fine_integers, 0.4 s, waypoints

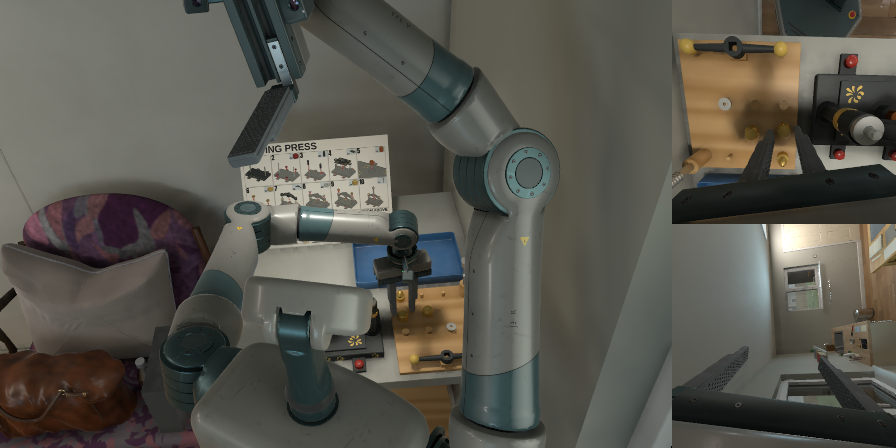R -2 -6 1904, -93 -35 9, 1 -25 -97, 128. L 634 146 911, 0 0 -100, -67 74 0, 36. Base. Camera -316 -307 2119, 63 41 -66, 49 -87 -7
-219,-610,190353,-11596,-13197,16917,12800,63386,14604,91075,11274,-29298,4,3600,0,0,0

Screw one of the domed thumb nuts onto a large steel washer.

-210,-601,190355,-11592,-13200,16912,12800,63348,14553,89242,11300,-29359,15,3600,19,-9,-3
